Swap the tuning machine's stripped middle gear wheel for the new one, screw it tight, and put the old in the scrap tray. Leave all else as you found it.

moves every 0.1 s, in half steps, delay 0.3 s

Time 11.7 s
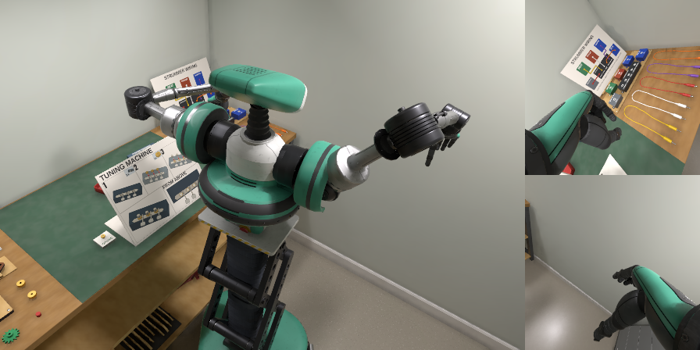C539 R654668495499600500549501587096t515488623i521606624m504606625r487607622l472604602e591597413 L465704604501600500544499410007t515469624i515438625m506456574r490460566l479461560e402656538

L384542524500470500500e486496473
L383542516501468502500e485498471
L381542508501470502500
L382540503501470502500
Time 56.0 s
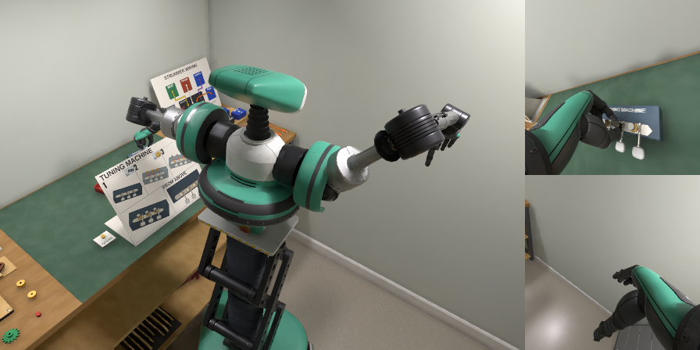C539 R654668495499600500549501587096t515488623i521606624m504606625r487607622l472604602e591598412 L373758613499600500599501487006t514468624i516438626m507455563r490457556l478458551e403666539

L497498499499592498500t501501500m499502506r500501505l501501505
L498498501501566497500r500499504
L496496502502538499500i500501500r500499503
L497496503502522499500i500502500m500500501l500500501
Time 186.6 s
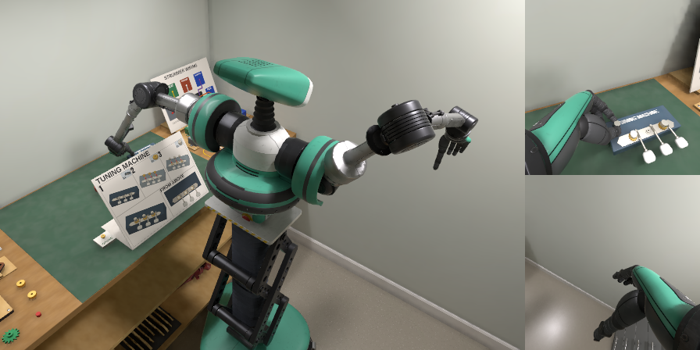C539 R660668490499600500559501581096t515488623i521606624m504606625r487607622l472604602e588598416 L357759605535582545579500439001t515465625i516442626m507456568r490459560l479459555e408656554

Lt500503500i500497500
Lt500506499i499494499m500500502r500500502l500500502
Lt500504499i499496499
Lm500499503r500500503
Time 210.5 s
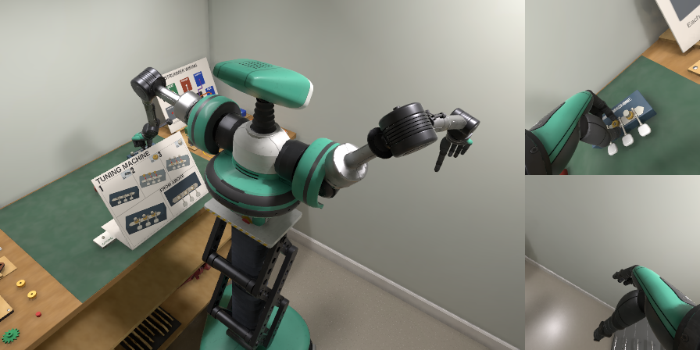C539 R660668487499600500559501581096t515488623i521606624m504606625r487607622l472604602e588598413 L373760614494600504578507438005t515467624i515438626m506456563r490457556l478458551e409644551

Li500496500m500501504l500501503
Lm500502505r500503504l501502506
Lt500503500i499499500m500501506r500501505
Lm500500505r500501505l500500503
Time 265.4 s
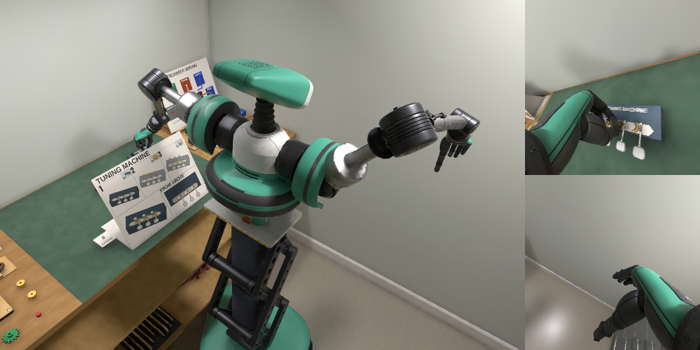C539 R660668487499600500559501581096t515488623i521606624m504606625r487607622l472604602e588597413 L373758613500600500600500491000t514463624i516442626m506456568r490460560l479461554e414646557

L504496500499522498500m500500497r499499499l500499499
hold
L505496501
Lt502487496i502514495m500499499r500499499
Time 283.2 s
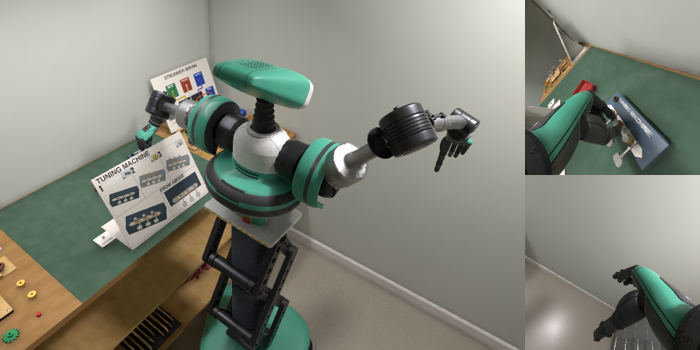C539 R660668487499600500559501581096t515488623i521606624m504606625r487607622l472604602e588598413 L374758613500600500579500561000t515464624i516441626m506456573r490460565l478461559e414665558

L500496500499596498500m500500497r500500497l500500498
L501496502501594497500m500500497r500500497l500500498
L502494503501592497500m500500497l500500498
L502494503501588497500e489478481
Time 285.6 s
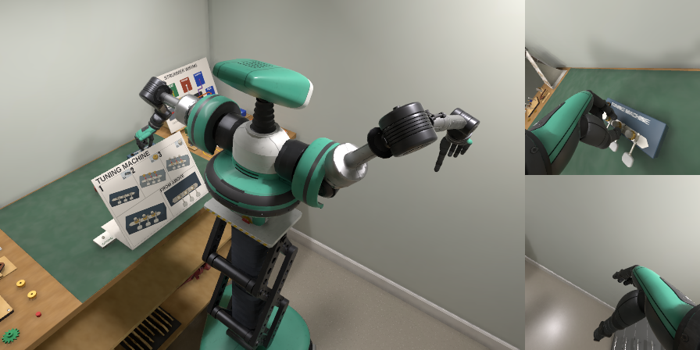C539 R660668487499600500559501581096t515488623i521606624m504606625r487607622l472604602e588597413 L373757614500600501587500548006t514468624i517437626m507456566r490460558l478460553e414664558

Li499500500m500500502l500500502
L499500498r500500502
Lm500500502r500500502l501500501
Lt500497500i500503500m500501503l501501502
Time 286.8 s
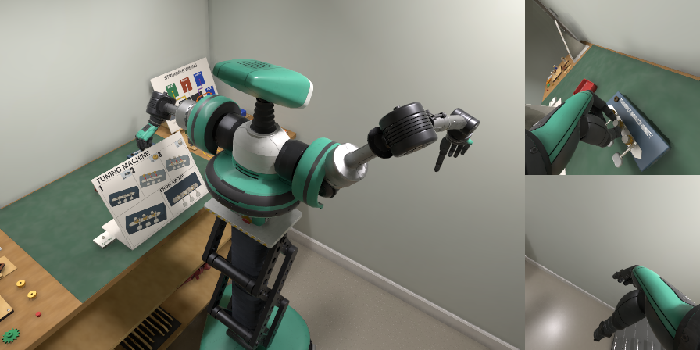C539 R660668487499600500559501581096t515488623i521606624m504606625r487607622l472604602e588597413 L374758613500600500576500565002t515465624i516438626m507457574r490460566l479461560e416669559

L499498498499592498500t501491497i501510497r500500497l501500497
L499496498499594498500t502489496i502511497m500500497r500500497l501500497
L499496498499594498500t502487495i502512496m500500497r500500497
L500496500501594497500t501485495i502513495m500500497r500500497l500500498
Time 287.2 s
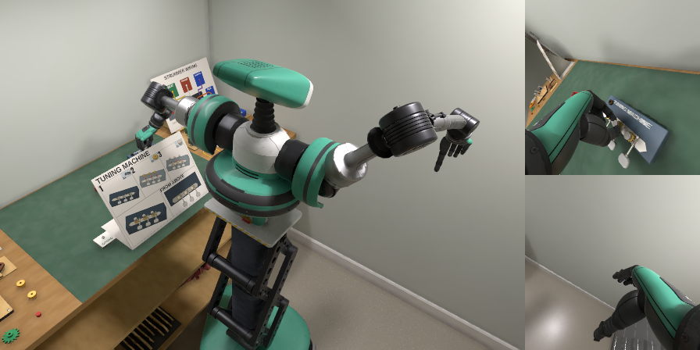C539 R660668487499600500559501581096t515488623i521606624m504606625r487607622l472604602e588597413 L373758614499600500593501537000t515464624i516441625m507457573r490460565l479461558e413658557

L500496500501594497500i503514495m500500497r500500497l500500498e499462487
L502496499501582497500m500500497l500500498
L502496499502548499500m500500497r500499497l500499498
Li501515494m500500497
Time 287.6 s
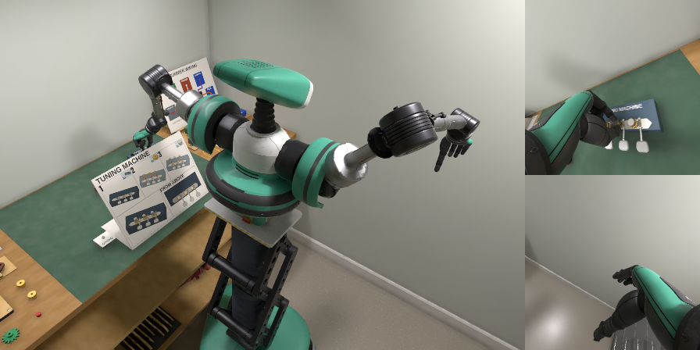C539 R660668488499600500559501581096t515488623i521606624m504606625r487607622l472604602e588597413 L373758613500600500592500462000t516463624i516441625m507456569r490460560l479461555e414641556

L503498501500502500500
Li502516494m500499498r499499499l500499499
L501496502
hold
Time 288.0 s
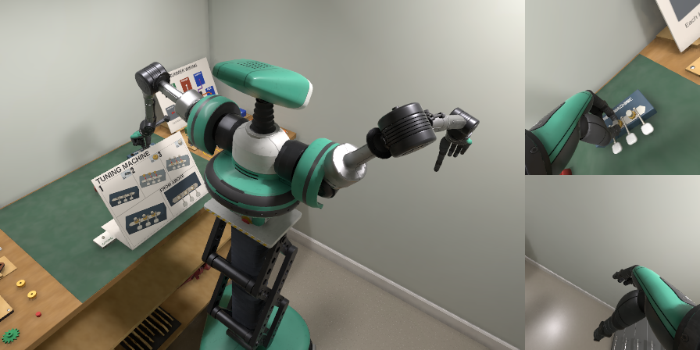C539 R660668487499600500559501581096t515488623i521606624m504606625r487607622l472604602e588598413 L373758613500600500577500436000t516462624i516440625m507456565r491459557l479460552e413640554

Lr500499499l500499499
Lt500492497i500511496
L503496501503494501500t500498499i500503499r500500501l500501500
L501496502503480501500t500501500i500499500r500501501l500501501e498504501
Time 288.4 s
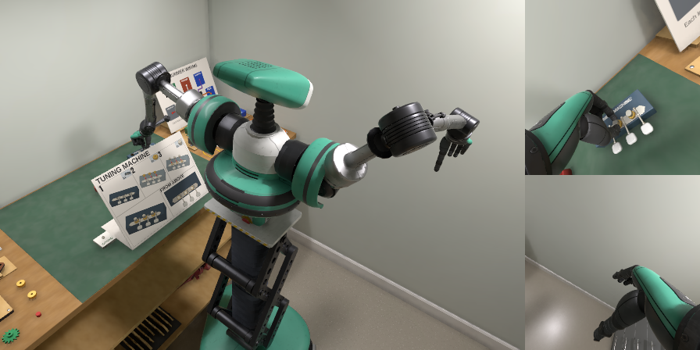C539 R660668488499600500559501581096t515488623i521606624m504606625r487607622l472604602e588598413 L373758613500600499577499436000t516462624i517440625m507455563r490459557l478459551e413640555

L499496503503448501500t500501500i501499500
L499498503501418502500t500502500i500499500
L501502502500406500500i500498500
L502502503500402500500t501501500i500499500
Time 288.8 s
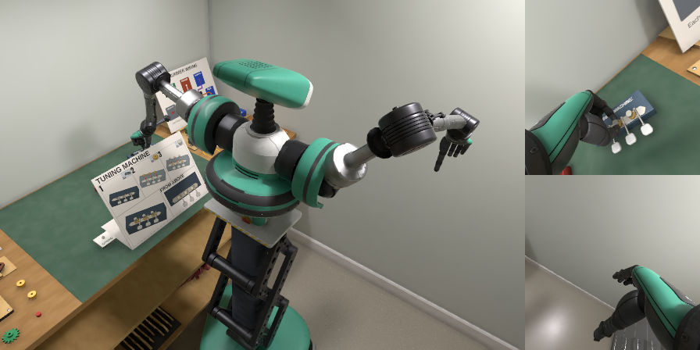C539 R660668488499600500559501581096t515488623i521606624m504606625r487607622l472604602e588597413 L373758613500600500583500444002t515464624i517438626m507455563r490459557l478459552e413641555

L502502503500402500500i500501500
L501502502498402501500i500501500
L501502502500402500500
L503502498500414500500
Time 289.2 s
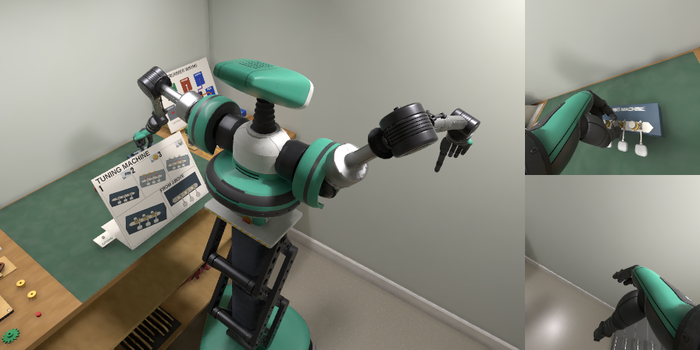C539 R660669487499600500559501581096t515488623i521606624m504606625r487607622l472604602e588597413 L373757613500600501600500498004t515466624i517437625m507455563r490459557l478459552e413647556

L504502495498448501500t500502500m500501503r500500502l501500502
Lt499503500i499500500m500500506r500500504l500500503
L500500500m500500506r500501503l500501503
Li499499500m500500503r500501506
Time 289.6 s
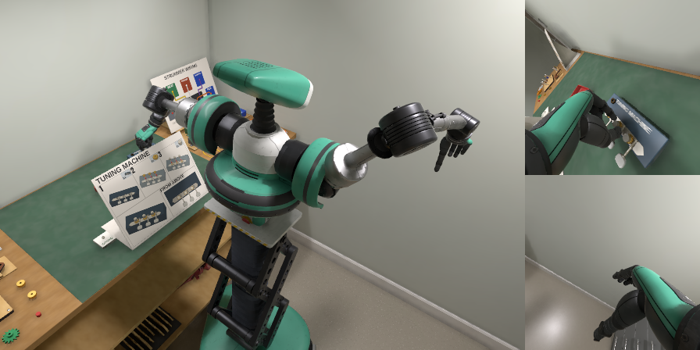C539 R660668487499600500559501581096t515488623i521606624m504606625r487607622l472604602e588598413 L373758614500600500579499561004t516466624i517438625m507455563r490459557l478459552e415666558

Lm499500502l501502503
Lt500497500i500504500m499501505r500500504l501501505
L500500500500502500500t500496500i500505500
Li500505500m500500503
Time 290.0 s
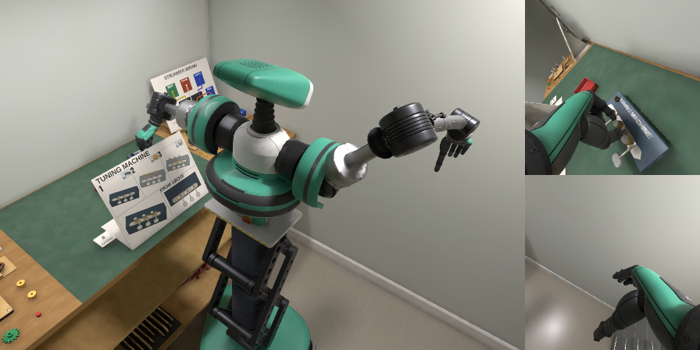C539 R660668487499600500559501581096t515488623i521606624m504606625r487607622l472604602e588597413 L374758613500600500574500567007t515469624i516437626m507456569r490460562l478460555e416670559

L500498500500504500500t500497501i500501500
L500498500500504500500t500497500
L500500500500506500500t500497499i501507498l500500499
L499500503500518500500t501493497i502512496m500500497r500500498l500500498
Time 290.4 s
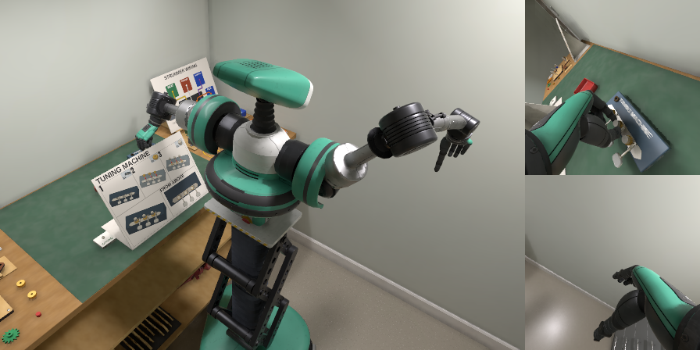C539 R660668487499600500559501581096t515488623i521606624m504606625r487607622l472604602e588597413 L374758613500600500575501567002t515466624i516440626m506457574r490460566l479461560e416670559

L499498503502550499500t501492497i502512496r500500497l501500497
L498498501502578499500t501491497i502513496m500500497r500500497
L500496500499592498500t502490497i502514496m500500497r500500497l501499497
L500496500499594498500t502487496i502515495m500500497r500500497
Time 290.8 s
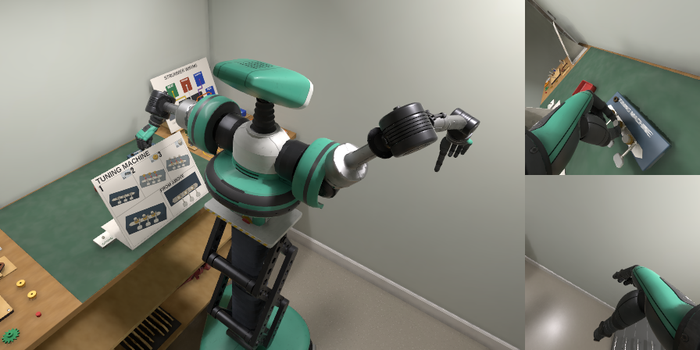C539 R660668487499600500559501581096t515488623i521606624m504606625r487607622l472604602e588597413 L374758613500600499579501561001t515464624i516441626m506456574r490460565l478461559e415667558

L500498500499596498500t502486495i503517494m500500497r500500497l500500498
L501496502500594500500t502484494i503518493m500500497r500500497l500500498
L501496502502592499500m500500497l500500498
L503496501501582497500m500500497r500499498l500499498e492478482
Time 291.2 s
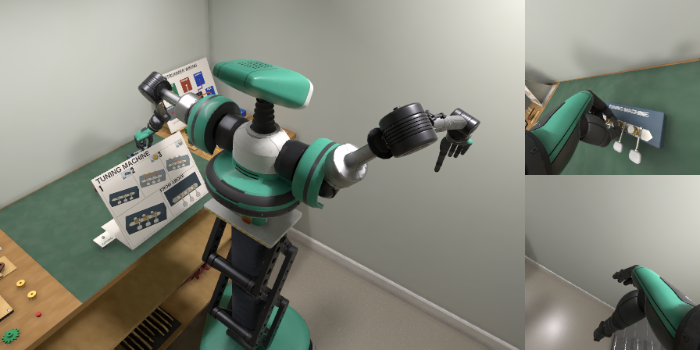C539 R660668487499600500559501581096t515488623i521606624m504606625r487607622l472604602e588597413 L373758613500600500600500496000t515464624i516442626m506456569r490460561l479460555e414645557

L504496500498550497500m500500497r500499498l500499498
hold
L504498500502502499500m500499498r499499499l500499499
hold
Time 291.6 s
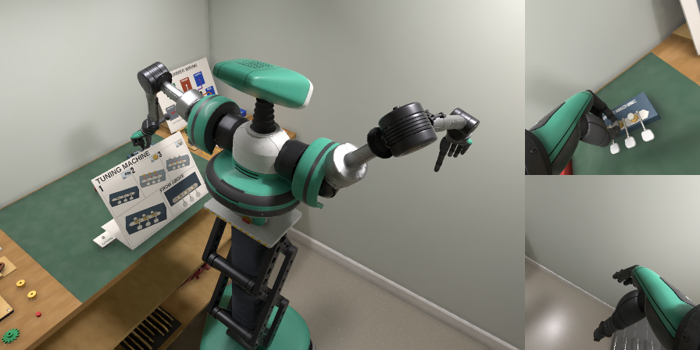C539 R660668487499600500559501581096t515488623i521606624m504606625r487607622l472604602e588598413 L373758613499600500582501442000t515464624i516442626m506456566r490460558l479460553e414640555

hold
L504498500500494500500t501490496i502513495
L505498501500486500500t500497499i500504499
L504496502503456501500t500501500i500499500
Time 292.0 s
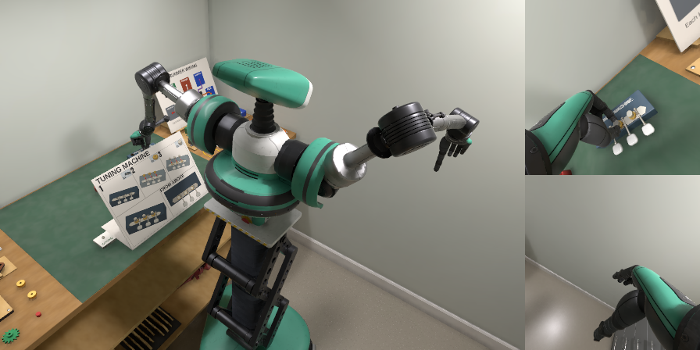C539 R660668488499600500559501581096t515488623i521606624m504606625r487607622l472604602e588598413 L373758613500600500577500436000t515464624i516442626m506455563r490459557l478459551e413640554

L504498502503426501500t500501500
L503500501500408500500t501501500i500499500
L502502499497404499500t501502500i500498500
L502502499497402499500t501503500i499497500
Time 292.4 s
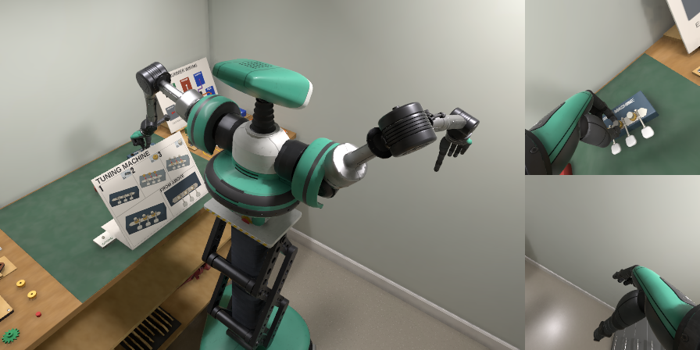C539 R660668487499600500559501581096t515488623i521606624m504606625r487607622l472604602e588598413 L373758613500600500584501447002t514465624i516441626m506455563r490459557l478459551e414640555

L503504501500400500500
L504502500500400500500t500501500i500498499m500501505r500500502l500500502
L503502498500406500500m500500505r500501506l500501503
L504502495497438499500m500501504l501503504
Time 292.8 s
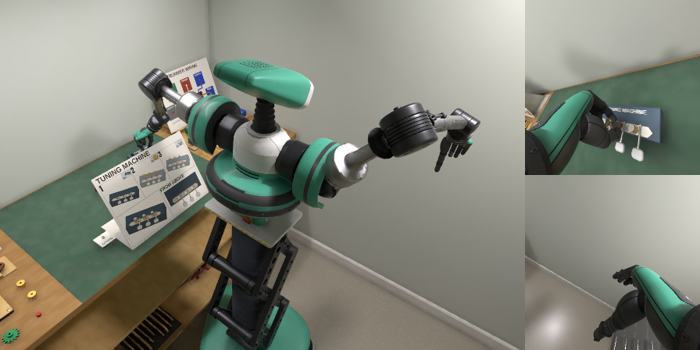C539 R660668487499600500559501581096t515488623i521606624m504606625r487607622l472604602e588598413 L373757614499600500600500510006t515468624i515438626m506455563r490459557l478459551e413650557

L506504494497474499500t500501500m500502505r500500503l501502505
Lm500501504r500500502l500500503
Lm500501504r500500502l500499503
Li500501500m500500502r500500502l500500502
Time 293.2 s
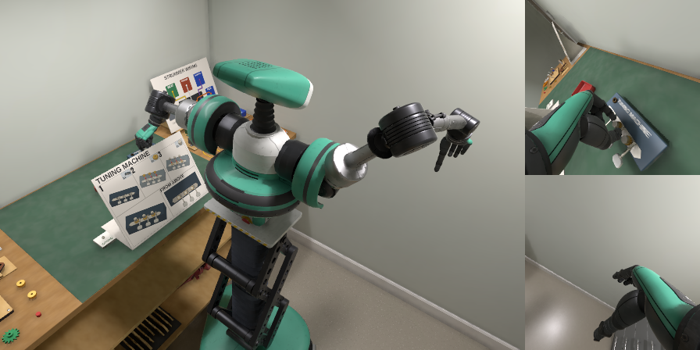C539 R660668488499600500559501581096t515488623i521606624m504606625r487607622l472604602e588598413 L373758614500600500575500566007t515469624i516436625m507456568r490460562l478461555e416670559

Lm500500502r500500502
L500500500t500497500i500504500m500499502r500500502
Li500504500
L500500500500502500500t500497500i500505500
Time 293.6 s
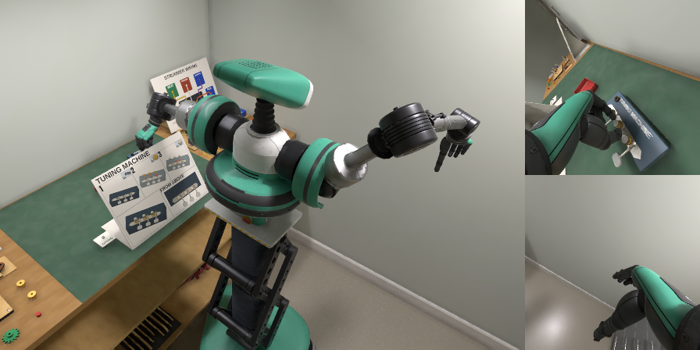C539 R660668487499600500559501581096t515488623i521606624m504606625r487607622l472604602e588598413 L374758613500600500574500567007t515470624i516437625m507458573r490460565l478461559e416670559

L500500500500504500500t500497501i499500500
L500500500500506500500i500499500
L500500500500506500500t500496500
L500498500500522500500t500494500
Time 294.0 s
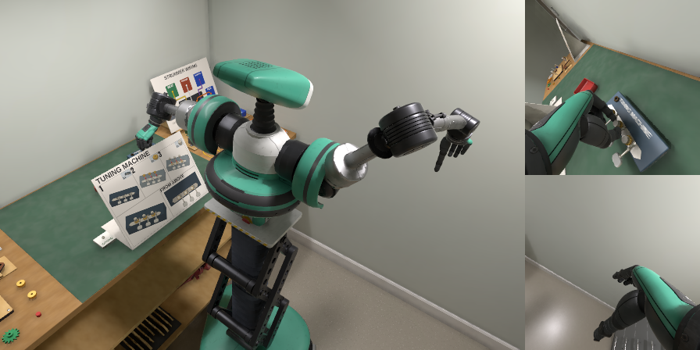C539 R660668487499600500559501581096t515488623i521606624m504606625r487607622l472604602e588598413 L374758613500600500575501566003t515466624i515439626m507457574r490460566l478461559e416670559

L498498501502556499500t500496499i501504499l501500500
L497498499500584500500t501492497i502511497m500500498r500500498l501500499
L500498496499594498500t502486494i503517494m500500497r500500497l501500497
L500498496499594498500t502482493i503517494m500500497e501422495
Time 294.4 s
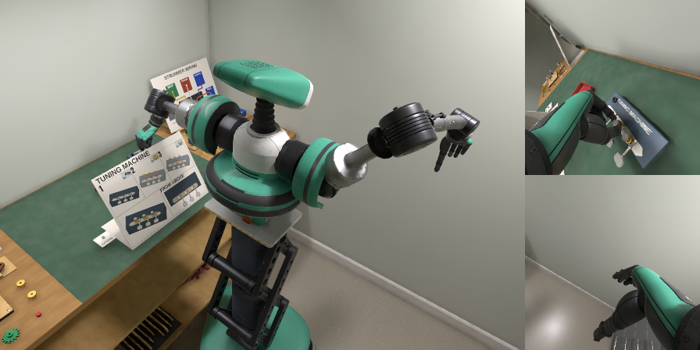C539 R660668487499600500559501581096t515488623i521606624m504606625r487607622l472604602e588598413 L374758614499600500583501556001t515463625i515438626m507457574r490460566l478461559e415667558

L499496498499594498500m500500497r500500497l501500497
L498496501500594500500t500483494m500500497r500500497
L498496501500594500500m500500497l500500498
L502496499499576498500m500500497r500500497l500500498e491480480
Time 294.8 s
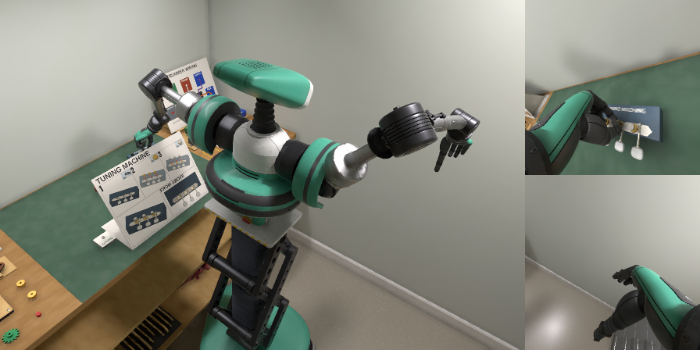C539 R660668487499600500559501581096t515488623i521606624m504606625r487607622l472604602e588598413 L373758613500600500600500492000t517463624i517441625m507456571r490460563l479461557e414648557

L502496499499542498500
Lm500500497r500499497l500499498
hold
Li501518493m500500497r500499498l500499498
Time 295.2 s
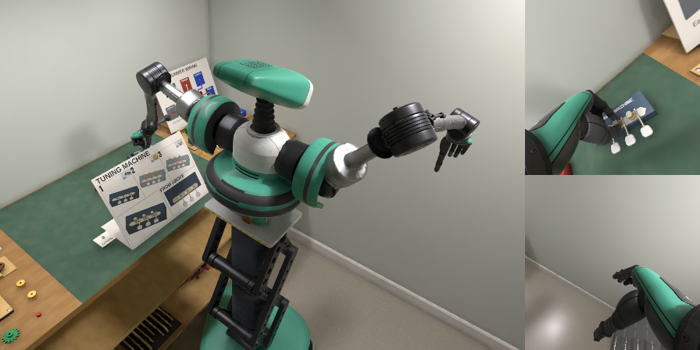C539 R660668488499600500559501581096t515488623i521606624m504606625r487607622l472604602e588598413 L373758613500600499578500438000t517462624i517440626m507456567r490460560l479461554e413640555

L500498500502498499500t499491497i500510497m500500499r500500499l500500499
L500498500502494499500t500499500i501501500m500500501r500501501l500501501
L498496501503474501500t500501500i501499500m500500502
L499496503502440503500t500502500i501499500r500500501
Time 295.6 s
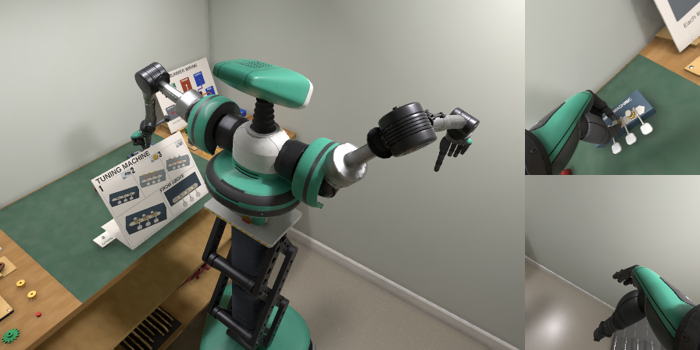C539 R660668488499600500559501581096t515488623i521606624m504606625r487607622l472604602e588598413 L373758613500600499577500436000t517462624i515440626m507456564r490459557l478459552e413640554

L499500503501414502500t500502500i500499500
L501502502500404500500t500501500i500497500
L502502503500404500500t500502500
L502500503500404500500i500499500
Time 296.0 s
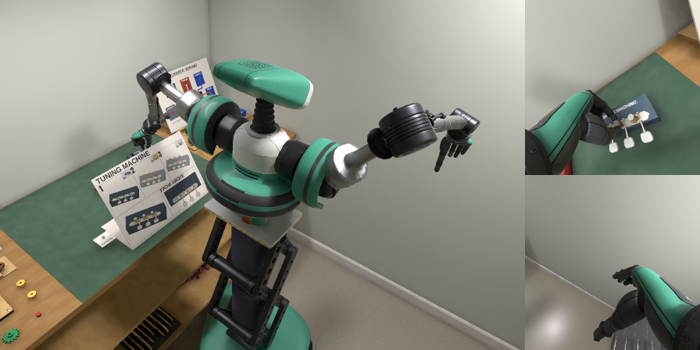C539 R660668487499600500559501581096t515488623i521606624m504606625r487607622l472604602e588598413 L373757613499600500592501460003t517465625i517438626m507456566r490460558l478461553e414641555

L502500503500402500500
L502500503500402500500t499502500i499501500m500500504r500500502l501500502
L502502499498420501500m500500506l501500505
L502502496498456501500t499502500m500500503r500499504
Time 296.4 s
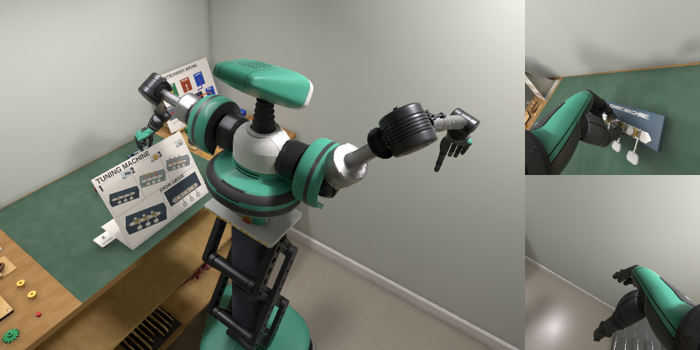C539 R660668487499600500559501581096t515488623i521606624m504606625r487607622l472604602e588598413 L373758614500600501593500536006t517467625i517436626m507456566r490460558l478461553e413657557

Lm499500502r500500504l500500503
Lm499500502r500500503l500500502
Lr500500502
Lt499494500i500507500m500500503r500500502l500500501
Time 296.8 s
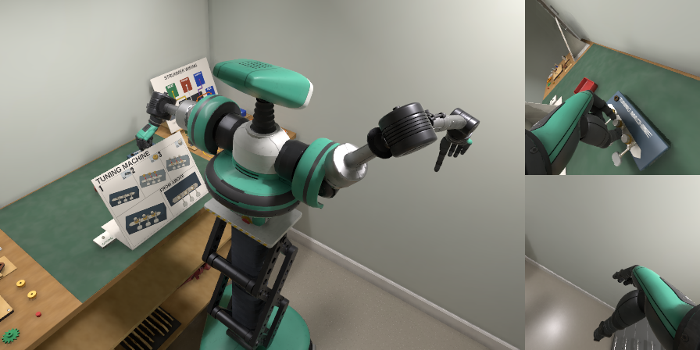C539 R660668488499600500559501581096t515488623i521606624m504606625r487607622l472604602e588598413 L374758614500600500574500567007t516469625i516436626m507456571r490459562l479461557e416670559

L500500500500502500500l500500501
L500500500500504500500t500494499i501508499
L500500500500504500500t500494500i500502499
L500500500500504500500t500494498i501509497m500500499
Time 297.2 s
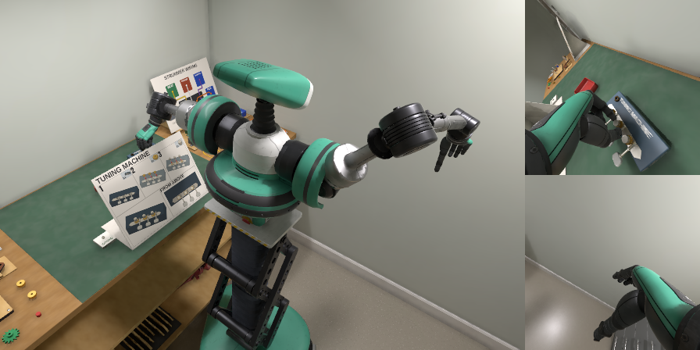C539 R660668487499600500559501581096t515488623i521606624m504606625r487607622l472604602e588598413 L374758613500600500574500567003t515467625i516439626m506457574r490460565l479461559e416670559

L500500500500506500500t501489496i502514495m500500497r500500498l500500498
L498500501500524500500t501485494i503519493r500500497l501500497
L499498503500556500500t502485495i503518494m500500497
L498498501500582500500t502487496i503516495m500500497r500500497l501499497
